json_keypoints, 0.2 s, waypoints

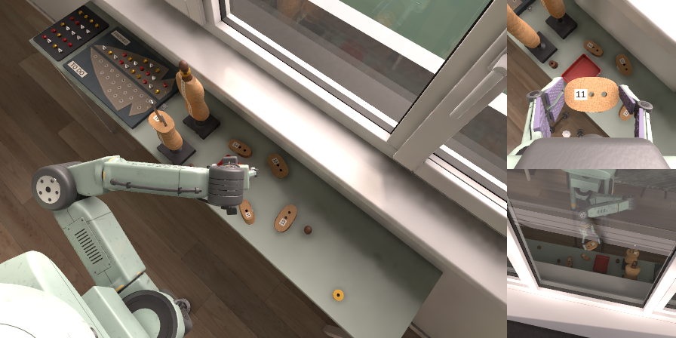R 591 155 229, 32 36 -88, 74 -68 -1, 89. Base. Camera 410 -127 1006, 27 30 -92, 71 -70 -2
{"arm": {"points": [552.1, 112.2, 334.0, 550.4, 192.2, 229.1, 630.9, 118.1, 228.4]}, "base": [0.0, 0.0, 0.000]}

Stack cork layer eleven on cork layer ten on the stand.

{"arm": {"points": [538.7, 170.4, 361.5, 550.6, 249.0, 257.2, 616.9, 166.7, 256.3]}, "base": [0.1, -0.1, 0.000]}
